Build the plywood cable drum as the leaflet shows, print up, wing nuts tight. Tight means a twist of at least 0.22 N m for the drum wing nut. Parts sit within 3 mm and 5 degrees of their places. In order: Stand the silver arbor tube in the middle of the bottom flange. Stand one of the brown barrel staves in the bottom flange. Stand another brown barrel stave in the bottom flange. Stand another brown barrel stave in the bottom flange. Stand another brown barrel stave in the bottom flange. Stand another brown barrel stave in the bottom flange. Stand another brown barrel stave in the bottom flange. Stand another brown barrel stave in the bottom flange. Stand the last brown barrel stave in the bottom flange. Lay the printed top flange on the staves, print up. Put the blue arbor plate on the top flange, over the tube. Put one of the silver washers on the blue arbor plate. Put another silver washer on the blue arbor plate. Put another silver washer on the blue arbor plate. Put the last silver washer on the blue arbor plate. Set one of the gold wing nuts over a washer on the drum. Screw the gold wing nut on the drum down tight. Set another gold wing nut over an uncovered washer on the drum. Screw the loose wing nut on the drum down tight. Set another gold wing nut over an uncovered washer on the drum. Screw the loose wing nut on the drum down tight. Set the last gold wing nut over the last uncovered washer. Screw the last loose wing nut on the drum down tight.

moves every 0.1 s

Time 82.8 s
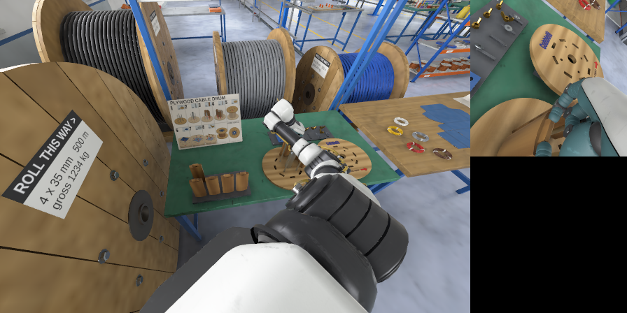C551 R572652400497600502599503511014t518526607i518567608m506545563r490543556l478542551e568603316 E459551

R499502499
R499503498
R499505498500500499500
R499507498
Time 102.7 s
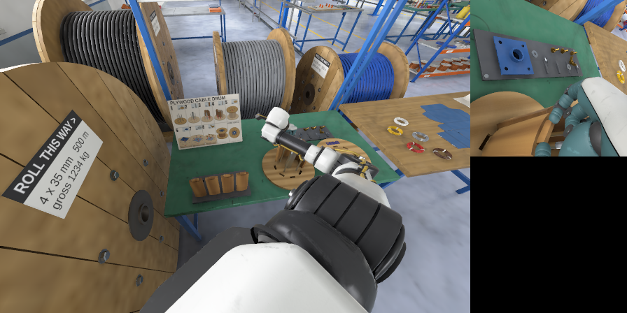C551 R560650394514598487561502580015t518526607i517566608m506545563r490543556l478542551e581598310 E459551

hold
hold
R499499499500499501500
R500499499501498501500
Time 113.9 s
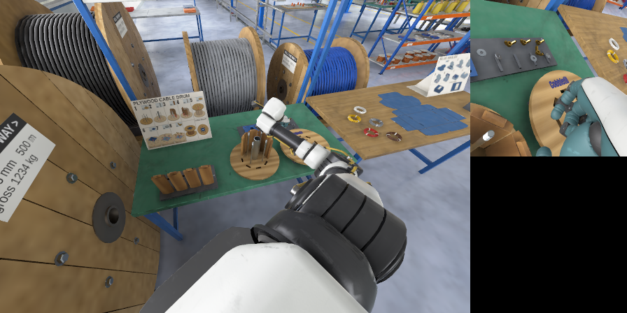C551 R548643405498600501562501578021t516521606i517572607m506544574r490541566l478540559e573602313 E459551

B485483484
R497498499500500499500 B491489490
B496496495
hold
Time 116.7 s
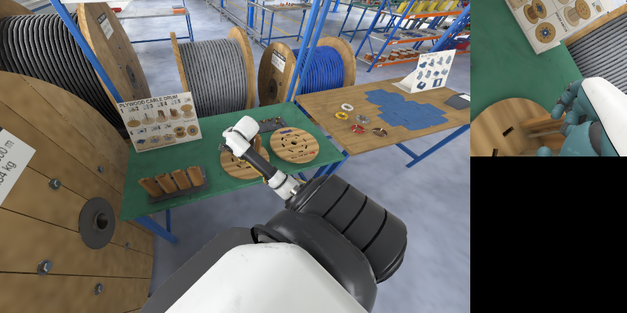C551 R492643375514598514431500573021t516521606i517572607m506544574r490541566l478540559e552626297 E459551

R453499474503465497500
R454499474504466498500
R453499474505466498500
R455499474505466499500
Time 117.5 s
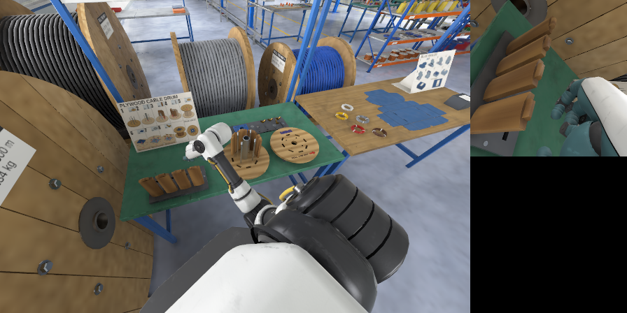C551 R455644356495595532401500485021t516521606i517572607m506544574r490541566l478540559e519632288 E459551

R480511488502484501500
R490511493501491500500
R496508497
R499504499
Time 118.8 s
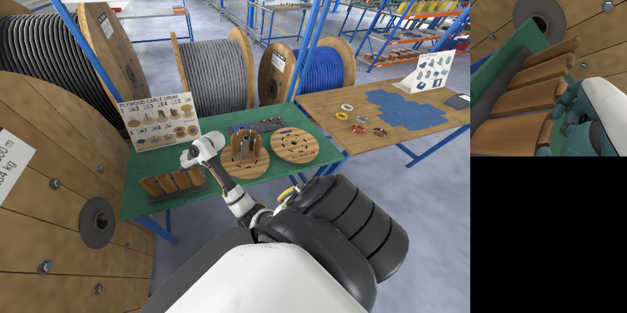C551 R449653353490594533404500471021t516521606i517572607m506544574r490541566l478540559e515633285 E459551

R500502499
hold
R500500499500500500500
Ri500501501
hold
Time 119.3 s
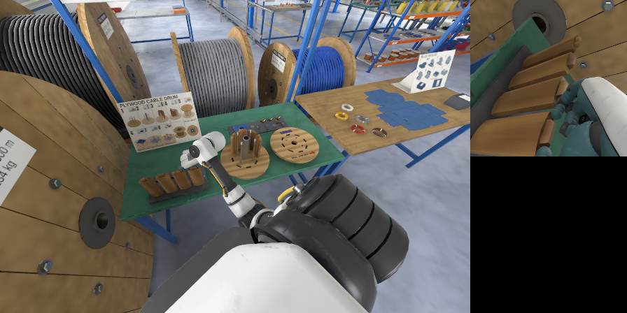C551 R449653353490594533404500471021t516521606i517572607m506544574r490541566l478540559e516633285 E459551

Rt501505500i501496501
hold
Ri500496501
Rt500498500i500496501
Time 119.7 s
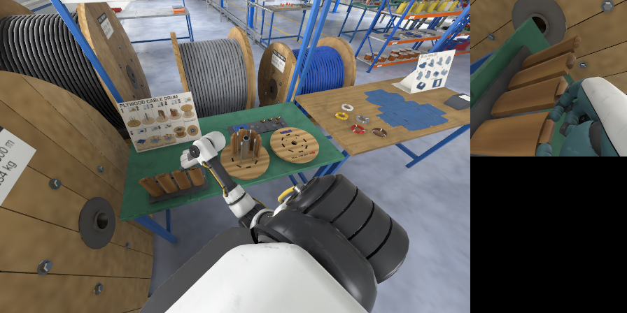C551 R449653353490594533404500471016t517525606i517568607m506544574r490541566l478540559e516633285 E459551

Ri500496501
Ri501495500
Ri501495500
Rt500501500i500499500
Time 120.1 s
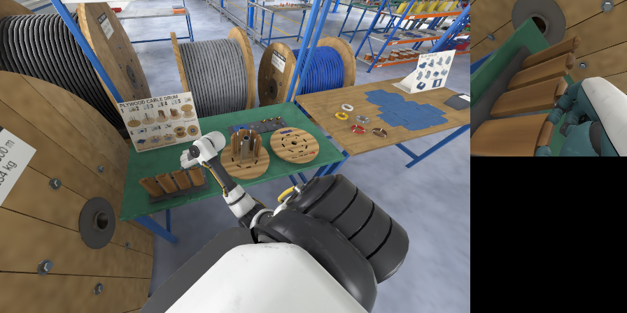C551 R449653353490594533404500471017t517522607i518564607m506544574r490541566l478540559e516633285 E459551

Rt500507498i500496498m500500499r500500499l501500499
Rt501513496i502491496m500500497r500500497l501500497
Rt501516494i503486493
Rm500500497r500500497
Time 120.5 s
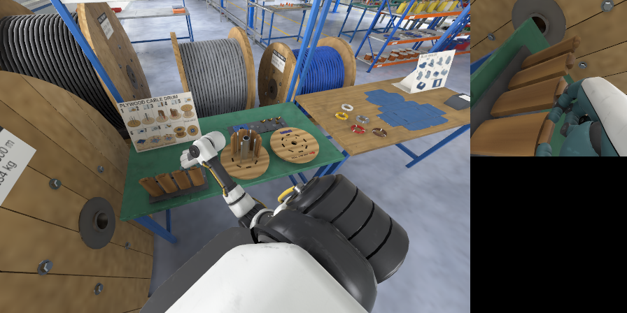C551 R449653353490594533404500471015t518525607i518566608m506544571r490541563l479540557e516633285 E459551

Rt501515494i502483492m500500497r500500497l500500498
Rm500500497l500500498
R500501499500500500500m500500497r500500497l500501498
hold
Rm500500497r500501497l500501498
hold
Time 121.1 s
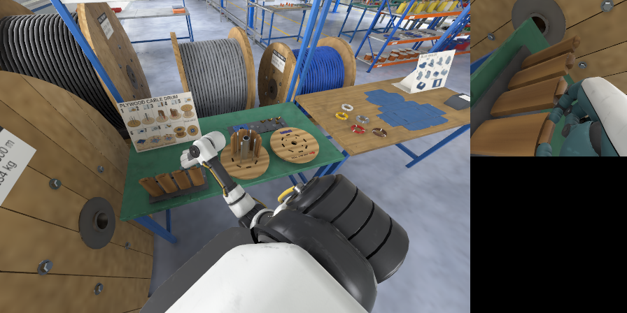C551 R449653353490594533404500471015t517525607i517566608m506544566r490541559l479541554e516633285 E459551

R500498499m500500497l500501498
R500494498r499501498l500501498
R499488499t501513494i503485492m500501498
R499483499t500508496i502489495
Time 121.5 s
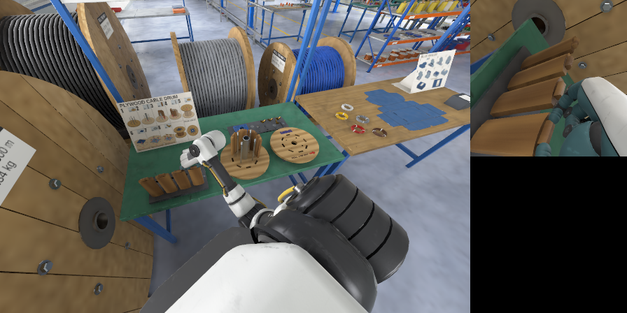C551 R450651353490594533404500471015t518525607i517565608m506544563r490542556l478542551e516633285 E459551

R499486499t499506497i501491496m500501499r500502499
R501491499t499507496i502490495
R506493501500498500500t499509496i502489495r500501500
R513494504500496500500t500511495i503487494
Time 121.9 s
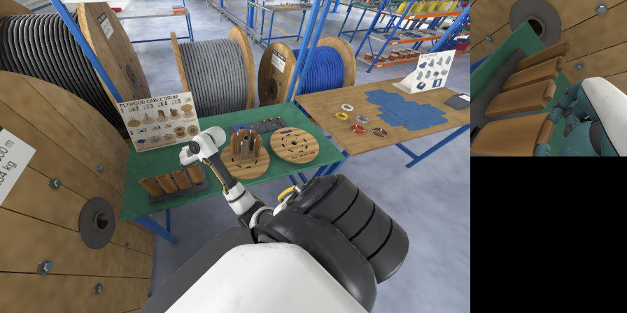C551 R451647353489594533405500470015t518525608i517565608m506545563r490543556l478542551e517632287 E459551

R525495508500494500500t500512494i503486493
R535496511499492500500t500514493i503485492
R545498513499489500500t500515493i502483491
R551499515499487500500
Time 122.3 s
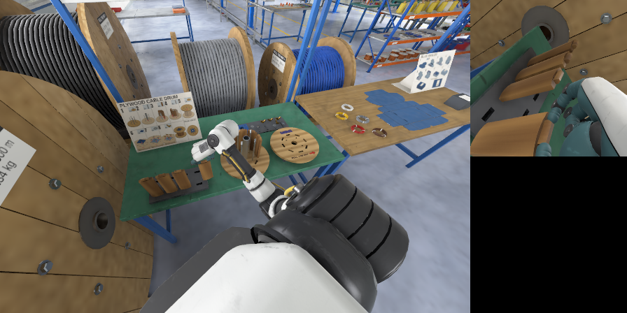C551 R464646358486594531409500459015t518525607i519565608m506545562r490543556l478542551e538629298 E459551

R555499516498486499500
R555499517498486499500
R554499517499486499500
R555499517499485499500
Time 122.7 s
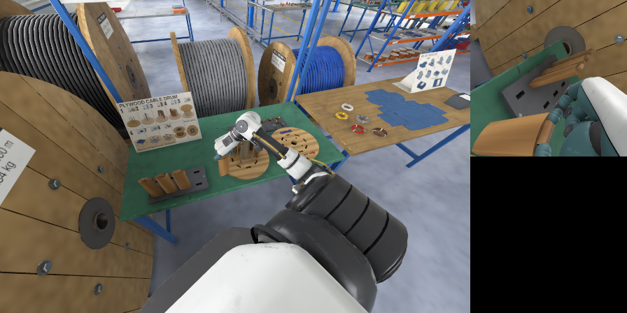C551 R487647365482595526419500441015t518525608i517565608m506545562r490543556l478542551e566610311 E459551

R555499517498485499500
R554498517498486500500
R554498519498486499500t500513493i503485492
R552499520499486499500t499508496i502489495
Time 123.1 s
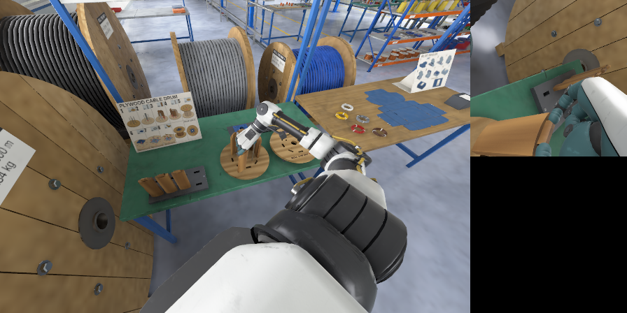C551 R510647373478596519433499426015t518525608i517565608m506545562r490543556l478542551e577593318 E459551

R549500522499487499500t499510495i502488494
R545500524499488498500t500511494i503487493
R533501522499490498500t500513493i503485492
R520503518500493499500t500515493i503484492
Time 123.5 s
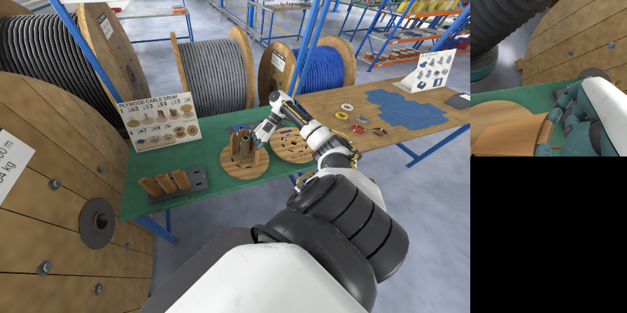C551 R529647383475596514447499415015t517525608i518565608m506545562r490543556l478542551e570593323 E459551

R507504513500496499500i503483491
R497504507500497499500
R493503503
R494501501
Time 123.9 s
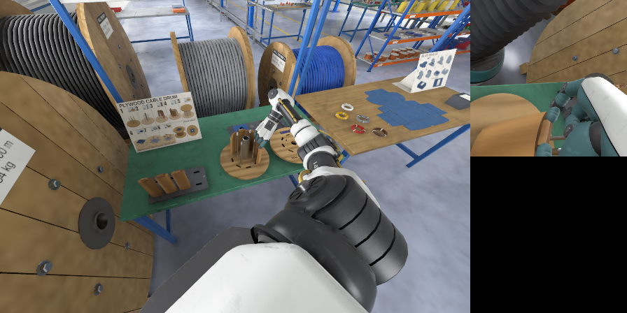C552 R530649387475596512451499413015t517525608i521565609m506545562r490543556l478542551e561596326 E459551

hold
R499498499
hold
Rt502515492
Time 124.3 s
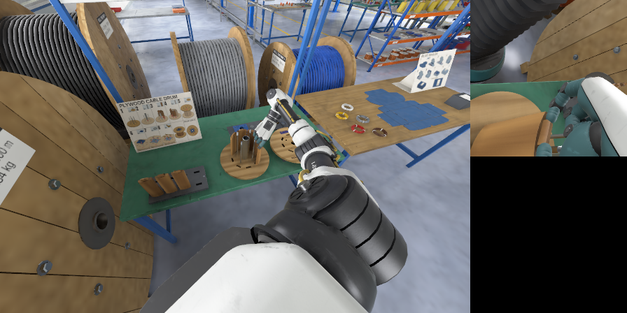C551 R529650388475596513451499413015t517526608i521565609m506545562r490543556l478542551e560596327 E459551

hold
R499498498
hold
R499498497
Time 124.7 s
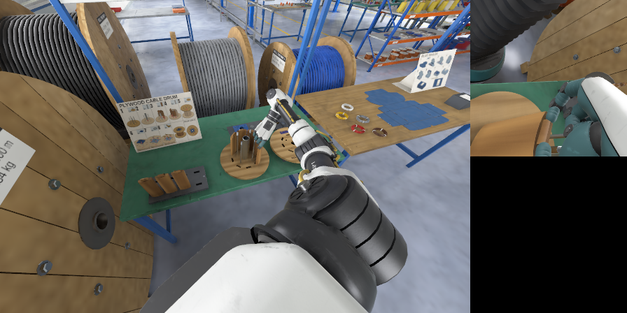C551 R529650387475596513451499413015t518526608i521565609m506545562r490543556l478542551e560596326 E459551

hold
hold
hold
R498498499500501499500
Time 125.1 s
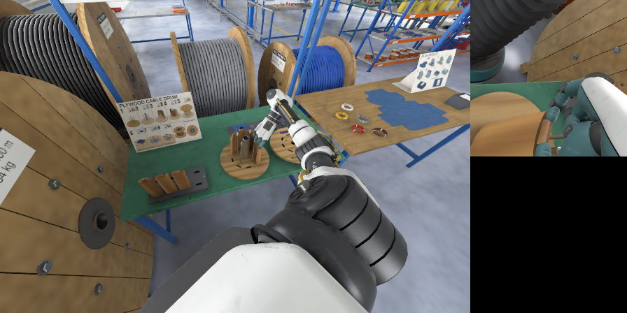C551 R529650387476596513451499413015t518526608i521565609m506545562r490543556l478542551e560596326 E459551

R497498500500502499500
R494498501500503500500
R494498502500504500500
R494498502500504500500
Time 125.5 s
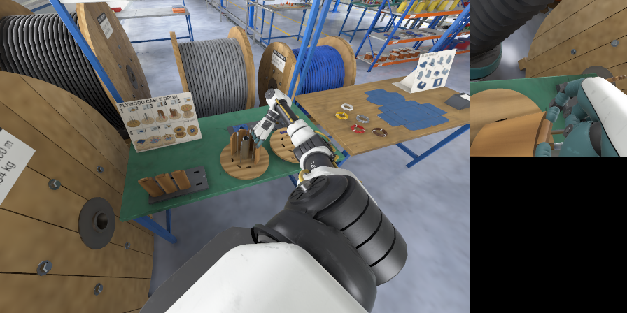C551 R527650389477596513447499415015t518526608i521565609m506545562r490543556l478542551e559597327 E459551

R496498501
R498499499501501500500
R499499498
R500501498t502515493
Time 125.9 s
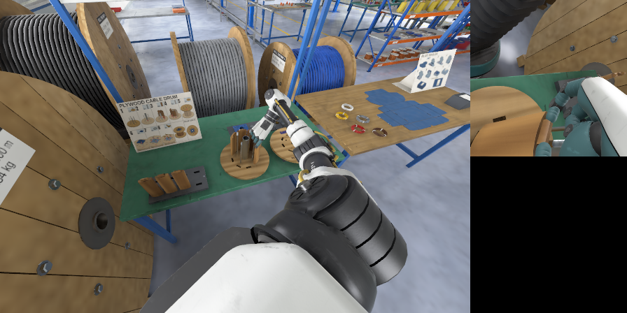C551 R526650389477596515445499416015t518526608i521565609m506545562r490543556l478542551e559597327 E459551

R500502498
R500503498
R500503499500500501500
R501503499
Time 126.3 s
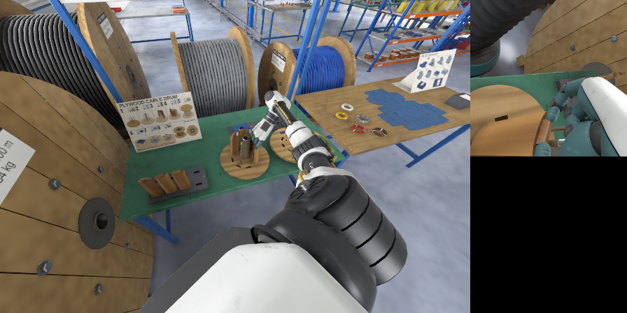C551 R527653389476596514445499416015t518526608i521565609m506545562r490543556l478542551e558597327 E459551

R502502499499500502500
R502501498
R501500498
hold
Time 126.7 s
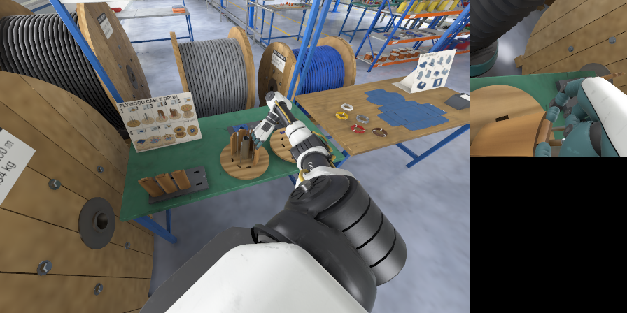C551 R527653390474596514445497416015t518526608i521565609m506545562r490543556l478542551e557597327 E459551

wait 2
R500499499t501508497i499491496
R500498498t500500501i500499500
R499497498t500498500i501502500
Rt500495501i501504500
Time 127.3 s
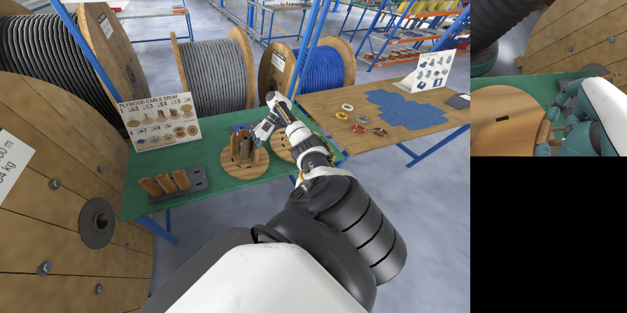C551 R527653389475596514445497416016t518525608i521566609m506545562r490543556l478542551e557597327 E459551

R499495498t499493500i499508499m500499503r500499502l500499501
R500492498t499497499i497506499m500499506r500497504l501497503
R500487498t499500498i497503499r500499505l500499504
R500483498i497500500m500500506r500499503l500499503
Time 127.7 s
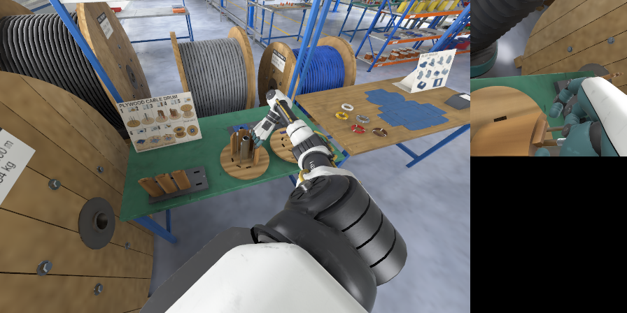C551 R527651389475596513445497416023t517520607i519573608m506544568r490541559l478540554e558596327 E459551

R500481498i498499500m500500506r500500502l500501504
R500481498t500501500m500499505r500500502l501499504
R499485498r500500502l501499504
R499490498r500500502
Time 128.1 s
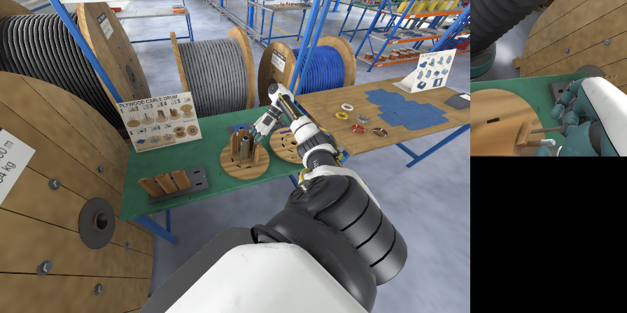C551 R527644389475596514445497416022t517521607i517572608m506543574r490541562l478539558e561594327 E459551

R499494498r500500502
Rr500500502
Rr500500502
hold
Rr500499501
